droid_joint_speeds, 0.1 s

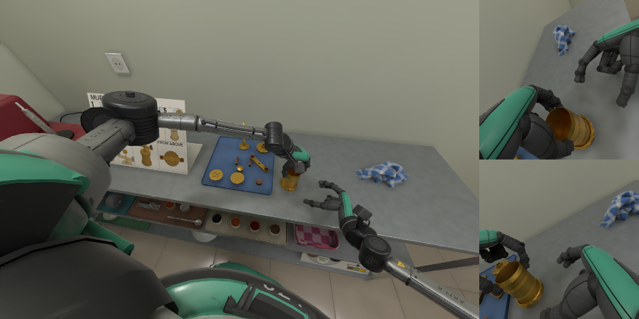R joints 34 59 -78 113 -38 -33 169, 454 -94 54, 36 79 -49, 91 -42 0, 83, tips 15 -2 125, 24 96 125, 6 96 125, -10 40 66, -21 39 60. L joints 80 34 -99 97 57 -42 32, 494 -3 80, 0 0 -100, -71 71 0, 49, tips 15 -13 124, 23 -77 125, 5 -77 124, -10 -43 56, -22 -42 51. Torso joints 307. Base. Head 23 46. Camera 99 32 560, 60 27 -76, 39 -92 -2

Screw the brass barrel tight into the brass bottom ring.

[0.00, -0.01, 0.00, 0.00, 0.01, 0.00, -0.01, 0.13, 0.000, 0.000, 0.000, 0.000, 0.000, 0.000, 0.000, 0.000, 0.000, 0.000, 0.000, 0.000, 0.000, 0.000, 0.000, -0.02, -0.10, 0.09, -0.54, 1.92, 0.05, -2.78, 0.64, 0.000, 0.000, 0.000, 0.000, 0.000, 0.000, 0.000, 0.000, 0.000, 0.000, 0.000, 0.000, 0.000, 0.000, 0.000, 0.000, 0.000, 0.000, 0.00, 0.00, 0.00]
